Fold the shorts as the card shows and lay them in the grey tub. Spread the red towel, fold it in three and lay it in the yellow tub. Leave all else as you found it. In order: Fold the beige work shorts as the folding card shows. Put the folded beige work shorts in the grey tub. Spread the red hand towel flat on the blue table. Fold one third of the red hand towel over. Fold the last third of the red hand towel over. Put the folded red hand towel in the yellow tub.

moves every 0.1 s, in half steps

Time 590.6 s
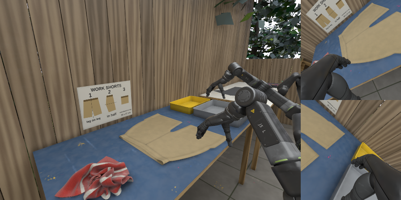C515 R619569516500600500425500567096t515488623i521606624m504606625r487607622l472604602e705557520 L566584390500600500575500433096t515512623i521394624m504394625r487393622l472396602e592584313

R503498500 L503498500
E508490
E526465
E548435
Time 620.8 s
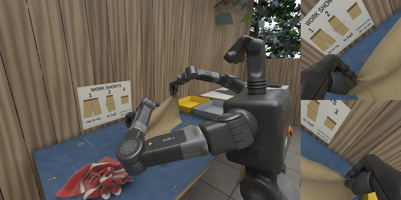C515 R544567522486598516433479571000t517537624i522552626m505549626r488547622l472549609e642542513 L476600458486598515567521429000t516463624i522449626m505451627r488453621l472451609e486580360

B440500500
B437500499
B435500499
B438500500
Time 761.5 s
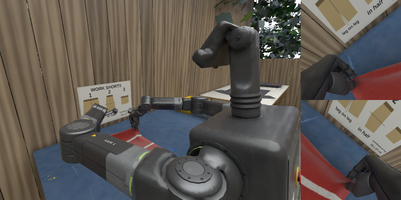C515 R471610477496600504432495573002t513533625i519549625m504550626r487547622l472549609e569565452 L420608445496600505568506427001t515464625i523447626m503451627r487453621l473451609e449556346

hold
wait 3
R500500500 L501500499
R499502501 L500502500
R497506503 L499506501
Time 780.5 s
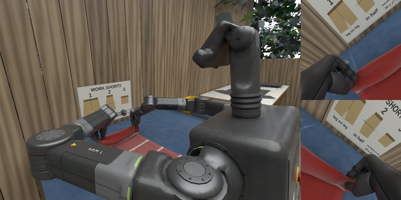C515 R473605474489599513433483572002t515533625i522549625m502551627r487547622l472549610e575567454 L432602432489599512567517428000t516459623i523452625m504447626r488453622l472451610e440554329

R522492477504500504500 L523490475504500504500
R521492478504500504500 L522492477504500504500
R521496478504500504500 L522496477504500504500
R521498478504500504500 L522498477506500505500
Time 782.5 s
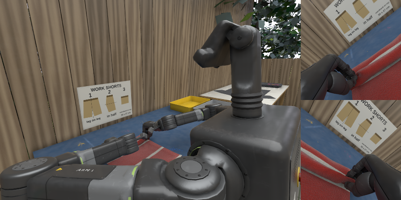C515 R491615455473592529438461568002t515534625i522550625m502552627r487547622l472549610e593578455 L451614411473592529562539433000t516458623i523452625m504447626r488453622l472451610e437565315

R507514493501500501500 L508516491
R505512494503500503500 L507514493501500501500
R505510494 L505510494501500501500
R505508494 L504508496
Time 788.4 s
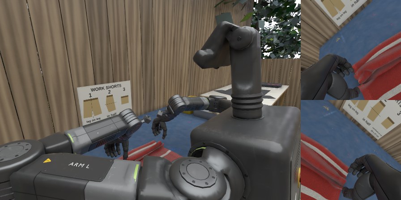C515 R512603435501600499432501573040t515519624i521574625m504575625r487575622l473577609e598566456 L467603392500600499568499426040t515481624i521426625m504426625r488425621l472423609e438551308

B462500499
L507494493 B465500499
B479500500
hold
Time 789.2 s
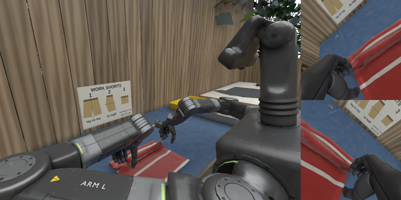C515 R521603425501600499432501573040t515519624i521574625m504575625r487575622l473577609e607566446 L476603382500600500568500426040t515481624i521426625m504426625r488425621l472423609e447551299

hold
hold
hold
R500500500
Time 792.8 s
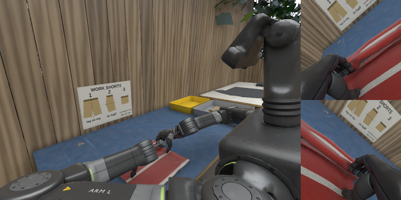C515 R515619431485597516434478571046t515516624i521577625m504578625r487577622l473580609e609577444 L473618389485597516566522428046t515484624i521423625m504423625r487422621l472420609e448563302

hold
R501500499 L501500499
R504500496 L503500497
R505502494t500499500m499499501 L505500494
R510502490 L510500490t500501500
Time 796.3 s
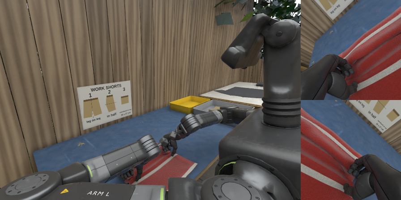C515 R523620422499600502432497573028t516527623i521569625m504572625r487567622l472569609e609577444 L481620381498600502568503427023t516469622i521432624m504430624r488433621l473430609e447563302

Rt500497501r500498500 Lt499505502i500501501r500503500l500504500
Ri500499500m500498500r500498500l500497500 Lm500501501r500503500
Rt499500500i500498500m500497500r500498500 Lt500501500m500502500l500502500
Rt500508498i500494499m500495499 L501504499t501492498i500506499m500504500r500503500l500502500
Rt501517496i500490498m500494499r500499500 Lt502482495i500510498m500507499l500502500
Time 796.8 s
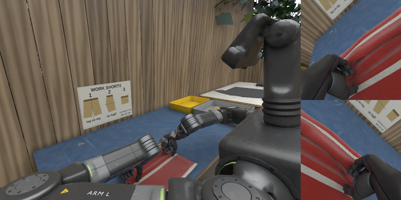C515 R523620422498600502432497573026t515527624i521567625m504569625r487564622l472566609e609577444 L481620381498600502568503427023t515471623i521433625m504432624r488436621l473434609e447563302

R503504497t502522493i499487497m500492498r500498500l500499500 Lt502479493i500512497m500507499r500502500l500502500
R501504499t502518494i499489497r500498500l500498500 Lt501483494i500511497m500507499r500502500l500503500
R503506497t501514495i499489497m500494499r500497500l500497500 L503504497i500509497m500506499r500503500l500504500
Ri500488497r500497500l500497500 Lr500503500
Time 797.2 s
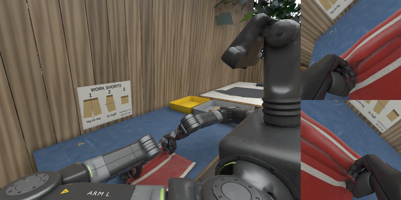C515 R523620422498600502432497573009t516539621i521563624m504564624r487562622l472564609e609577444 L481620381498600502568503427002t517456620i521440624m504438624r488439621l472437609e447563302

Rt501513495m500494499r500497500l500497500 Lt501490496i499510497m500506498r500503500l500503500
Ri500487496m500493498 Lr500503500
Rt501514494r500498500l500498500 Lm500506499
R503504497i499487496r500498500l500498500 L503506497t501489496i500511497m500506499r500502500l500501500
Rt501515494m501493498 Lr500502500l500501500
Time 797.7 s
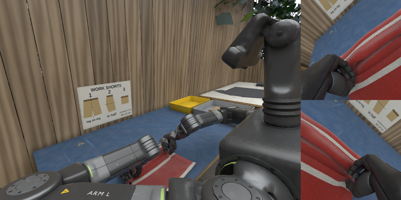C515 R523620422498600502432497573008t516540621i521563625m504562625r487558622l472560609e609577444 L481620381498600502568503427001t517456620i521441625m504440624r487443622l472441609e447563302

R503506497 L501504496t501488495i500512496m501507498r500502500l500502500
Ri500486496r500499500 Lt501487495r500503500l500502500
Rm500493498l500499500 Lm500507498
Li499512496l500501500
R503504497t501516494r500499500 Lt500486494i499513495l500501500
Ri499486496m500493498l501499500 Lm500508497r500502500l500501500
Ri499486495r500499500 L503504497l500501500
Rt501517493i499485495m500492497r500499500l500499500
Rr500499500l500499500 Li499514495
Rr500499500
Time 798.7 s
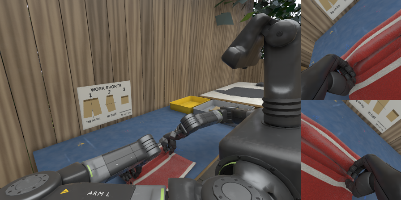C515 R523620423498600502432497573007t516539622i521561625m504561625r487555622l472557609e609577444 L481620381498600502568503427000t517456621i522441625m504441625r487446622l472444609e447563302

Rm501492497
Lt501485494l501501500
hold
Rt501518493
Rl500499500 Lt501485493m501508497r500502499l500501500
Ri499485495 Li499515495
hold
Rm500491497r500499500 L503504497t500484493
Li498515494m500508497
Ri499484495 Ll500501500
Lm500509497r500502500
Rt501519492 Lt501483492
Ri499484494r500499500l500499500
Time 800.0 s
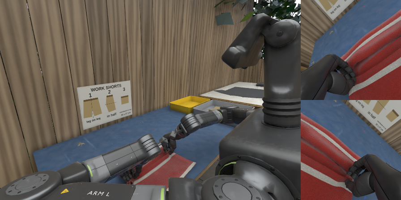C515 R523620423498600502432497573007t516539622i521561626m504561626r487554622l472556609e609577444 L481620381498600502568503427000t517456622i521441626m503442625r487448622l472446609e447563302

R504506496m501491496
R504502496 L501500496
R503496497 L501496496i499516494
R503488497 L501488499500500500500
R501480499 L500478500501500501500
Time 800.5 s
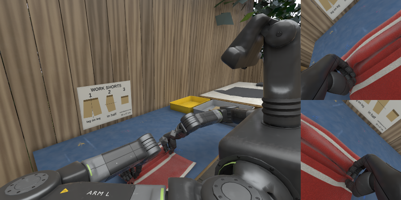C515 R523619422499600502432498573006t516539622i521561626m504560626r487553621l472555609e609577444 L481619381498600501568502427000t517457622i520442626m503444625r487449622l472447609e447563301

R499470501501500501500 L499468501t501482492m501507497l500501500
R497462500 L499462501501500501500
R496456502503500503500 L497458503r500501500
R496456504 L494456503501500501500
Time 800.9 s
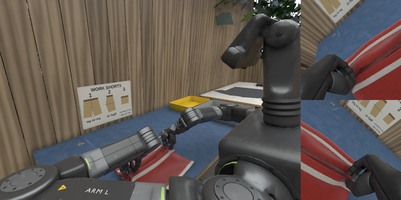C515 R522613423498600503432497573006t516539622i521561626m504560626r487553621l472555609e608574445 L480612382497600502568504427000t517457622i520442626m504444625r487449622l472447609e447559301

R496456504 L493456504503500503500
R495454506501500501500 L493456507e500474500
R495456506503500503500 L495458506501500501500e500474500
R495456506 L493456507503500503500e500476500
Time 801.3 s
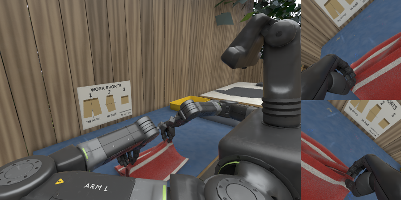C515 R521602425496600504432494573006t516540622i521561626m504560626r487553621l472555609e606569445 L479602383496600504568506427000t517457622i520442626m504444625r487450622l472448609e447554301

R495460506503500503500 L493458507503500503500
R493458507504500504500e494476503 L493458507503500503500
R492458509 L492458509504500504500
R490458510503500503500 L490456510504500504500
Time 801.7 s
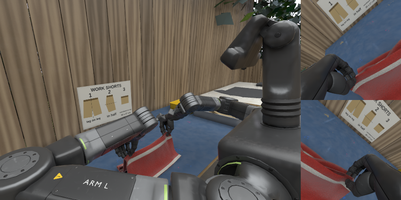C515 R519594426495600506432492573006t516540622i521561626m504560626r487553621l472555609e605565446 L477593385494600507568509427000t517457622i520442626m504444625r487450622l472448609e447550301

R489458509504500504500 L489458512503500503500
R489458512504500504500 L489460512503500503500
R489458512504500504500 L488458513504500504500
R488460513 L486460515504500504500
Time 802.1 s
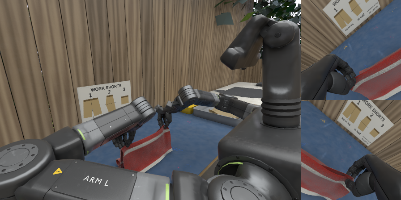C515 R517586429492599509433488573006t516540622i521561626m504560626r487553621l472555609e603561446 L474586388492599509567512427000t517456622i520442626m504444625r487450622l472448609e448547302

R488462513504500504500 L486462515504500504500
R488464513 L488466513e504480504
R489468512503500503500 L489470512503500503500
R492474509503500503500 L492474509503500503500t501482492
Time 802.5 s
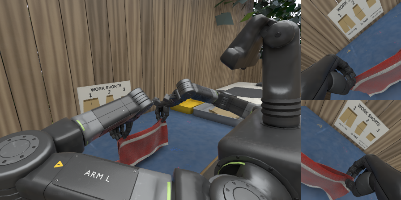C515 R513578432490599511433485573006t516540622i521561626m504560626r487553621l472555609e601558446 L471577392489599511567516427000t517456622i520442626m504444625r487450622l472448609e449543302

R495482506 L495482506
R497486503 L496488504501500501500
R497492500501500501500 L499492501m500508497
hold
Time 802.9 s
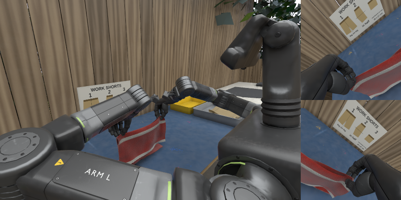C515 R512575434489599512433484572006t516540622i521561626m504560626r487553621l472555609e600557446 L469575393488599512567517428000t517456622i520441626m504444626r487450622l472448609e449542303

R501498499 Li500517494
Lt501481491l500501500
Lm501508496r500501500
hold
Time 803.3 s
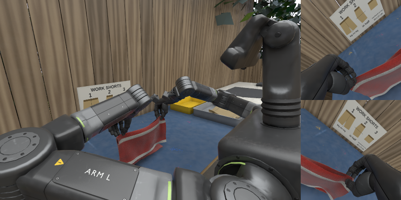C515 R512575434489599513433483572006t516540622i521561626m504560626r487553621l472555609e600557446 L469575393488599512567517428000t518457622i522442626m503444626r487450622l472448609e449542303

E500496
E500480
E500458
E500446
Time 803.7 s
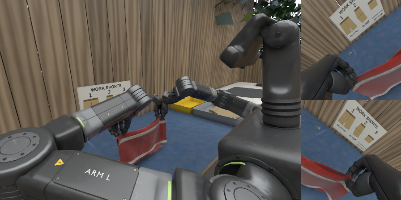C515 R512575434489599513433483572006t516540622i521561626m504560626r487553621l472555609e600557446 L469575393488599512567517428000t518457622i522442626m504444626r487451622l472449609e449542303

E500455
hold
hold
hold
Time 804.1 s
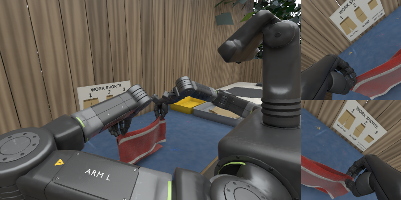C515 R512575434489599512433484572006t516540622i521561626m504560626r487553621l472555609e600557446 L469575393488599512567517428000t518457622i522442626m504444626r487451622l472449609e449542303

hold
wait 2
R501494499 L500494500
R500490500 L500490500
R497486503 L499484501
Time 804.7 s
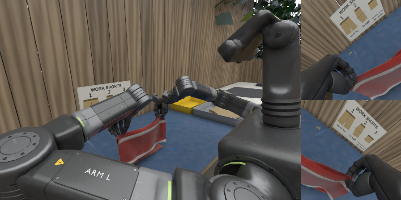C515 R512574434489599513433483572006t516540622i521561626m504560626r487553621l472555609e600556446 L469574393488599512567517428000t518457622i522442626m504444626r487451622l472449609e449542303

R496484504501500501500 L497480503501500501500
R495478506 L496474507
R493474507503500503500e500484500 L495470509501500501500
R490470510 L492464509503500503500
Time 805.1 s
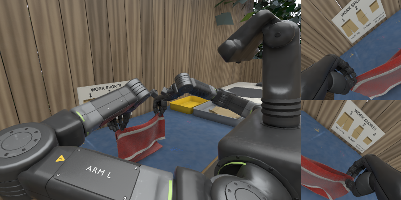C515 R510570435488598513433482572006t516540622i521561626m504560626r487553621l472555609e599554446 L468569395488598513567518428000t518457622i522442626m504444626r487451622l472449609e449540304

R489466512503500503500 L490462510
R486464512 L488460513503500503500
R486464515503498503500 L486460515
R485466516503500506500 L486460515503500503500
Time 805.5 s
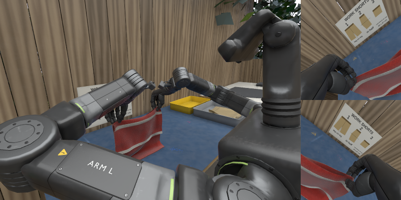C515 R507564439487598515433480572006t517540622i521561626m504560626r487553621l472555609e597551445 L465561398486598515566520428000t518457622i522442626m504444626r487451622l472449609e450537305

R485468516503500506500 L485460516503500503500
R485470516503500503500 L485462516503500503500e504482507
R484470518503500503500 L484466518503500503500
R482472519504500504500 L484468518503500503500
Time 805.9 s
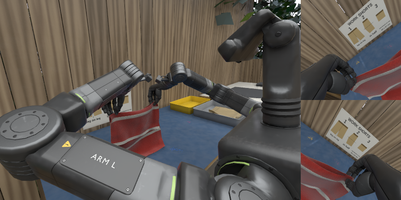C515 R504557443485597516434477571005t517540622i521561626m504561626r487553621l472555609e595548444 L462554402485597516566522428000t518457622i522442626m504444626r487451622l472449609e452533307

R482476519 L482470519503500503500
R482478519503500503500 L482470519503500503500
R482482519503500503500 L482474519503500503500
R482482519504500504500 L481476520504500504500
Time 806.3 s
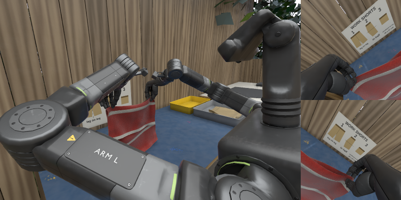C515 R499553447483597519434475571005t517540622i521561626m504561626r487553621l472555609e592547444 L457548406483597518566525429000t518457622i522442626m504444626r487451622l472449609e453532310

R481484520 L481476520
R479484522504500504500 L479476522503500503500
R479484522 L479480522506500503500
R478484523503500503500t501518493 L478482523504500504500
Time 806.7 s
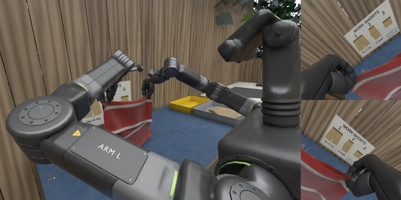C515 R495550453481596521435472570005t517541622i522561626m504561626r487553621l472555609e589546443 L453544412481596520565528429000t518457622i522442626m504444626r487451622l472449609e454531313

R478486523504500504500e486490495 L477482525504500504500
R477488525 L474482528
R477488525502500504500m500490496 L474484528503500503500e511492521
R477490525502500504500i499483494l500499500 L474484528504500504500
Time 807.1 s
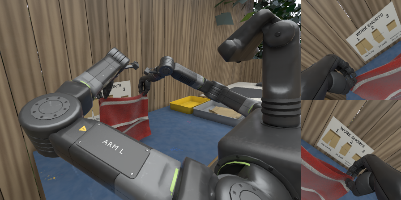C515 R489548458479595522435470570005t517541622i522562626m504561626r487553621l472555609e586544442 L447541418479595522565530430000t518457622i522442626m504444626r487451622l472449609e456530317

R478490523504500504500r500499500 L477486525
R479492522 L479490522503500503500
R482494519503500503500t501518492i498482493 L481490520503500503500
R486496515503500503500 L485492516
